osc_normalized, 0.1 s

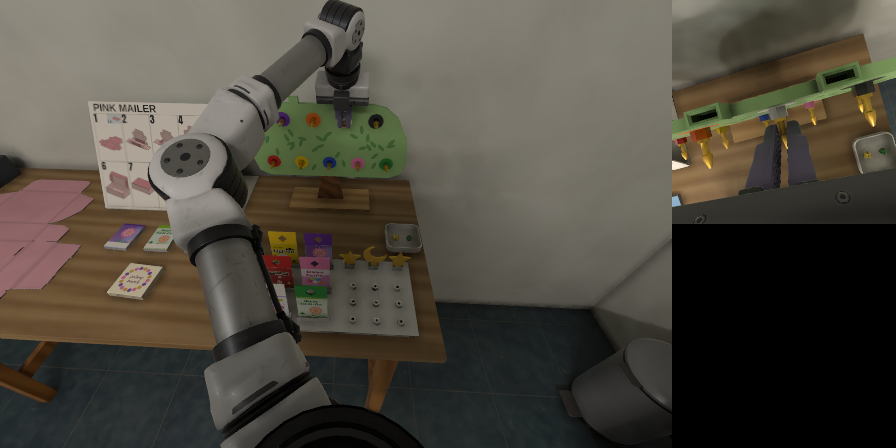R 928 2 1032, 37 -3 -93, -9 -100 0, 8. Base. Camera 252 2 1342, 72 2 -69, 3 -100 0

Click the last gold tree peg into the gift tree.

[0.000, 0.000, 0.000, 0.000, 0.000, 0.000, 0.49, 0.000, 0.000, 0.000]
